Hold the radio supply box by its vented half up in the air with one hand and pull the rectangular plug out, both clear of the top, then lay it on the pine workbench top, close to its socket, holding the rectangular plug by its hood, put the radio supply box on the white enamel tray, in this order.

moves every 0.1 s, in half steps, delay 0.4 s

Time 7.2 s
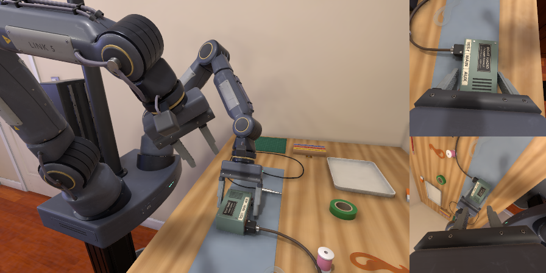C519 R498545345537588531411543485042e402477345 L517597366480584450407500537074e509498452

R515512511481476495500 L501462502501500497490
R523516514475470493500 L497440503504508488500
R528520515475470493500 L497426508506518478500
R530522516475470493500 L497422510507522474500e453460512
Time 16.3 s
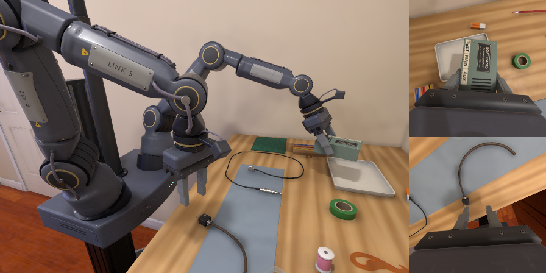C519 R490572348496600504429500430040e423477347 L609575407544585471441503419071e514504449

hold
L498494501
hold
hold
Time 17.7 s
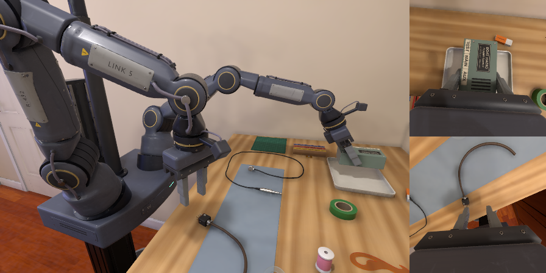C519 R490572348496600505429500430040e423477347 L624585408550584478460500408071e521517443

L496516501
L496504501
hold
L498498501
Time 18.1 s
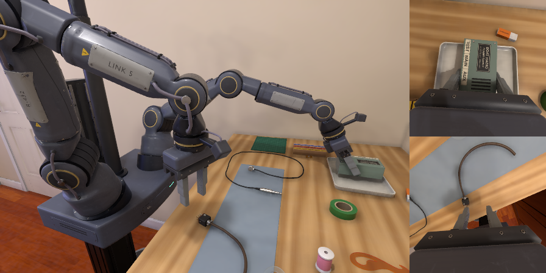C519 R490572348496600505429500430040e423477347 L624595407549584479460500408071e523522442

hold
L498500501500500500525
hold
hold
hold
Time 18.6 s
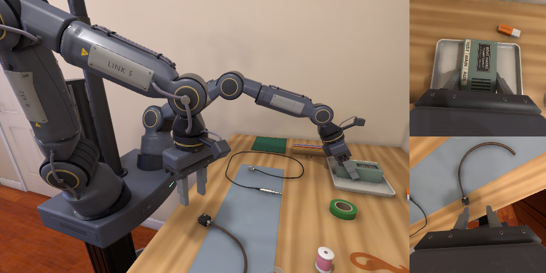C519 R490572348496600505429500430040e423477347 L623597407549584478460500408071e523522442

hold
hold
hold
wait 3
L496494501
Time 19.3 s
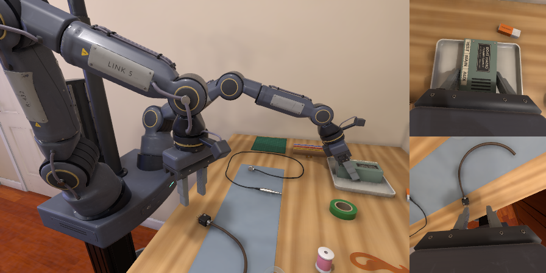C519 R490572348496600505429500430040e423477347 L624597407549584478460500408093e523523442

L489476504
L480452508
L470428512e469446497
L465418514e461440494
L464412517
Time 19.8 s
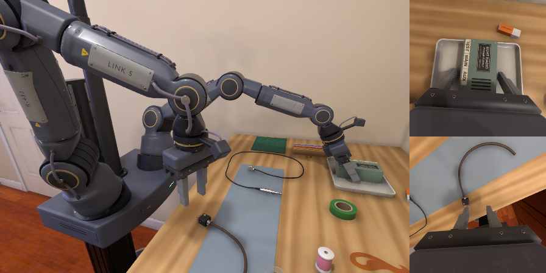C519 R490572348496600505429500430040e423477347 L623597408549584478460500408096e523521442

L464412517
L469426515
L476444510
L485470506
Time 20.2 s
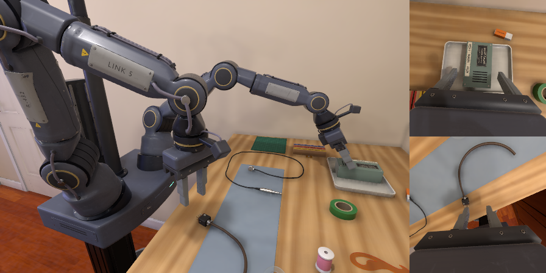C519 R490572348496600505429500430040e423477347 L617582410549584478460500409096e515508443

hold
hold
hold
hold
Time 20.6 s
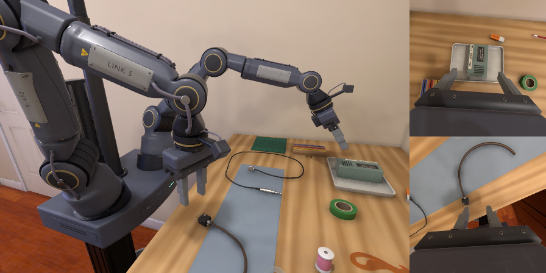C519 R490572348496600505429500430040e423477347 L612569412549584478460500409096e509500445

hold
hold
hold
hold
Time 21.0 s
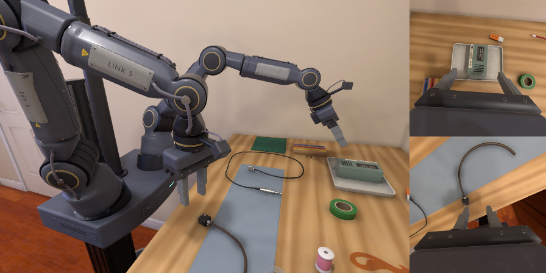C519 R490572348496600505429500430040e423477347 L612568412549584478460500408096e509500445

hold
hold
hold
hold
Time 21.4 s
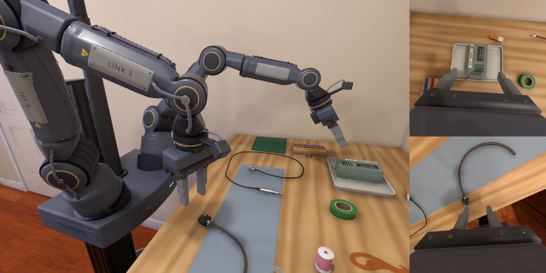C519 R490572348496600505429500430040e423477347 L612568412549584478460500408096e509500445

done
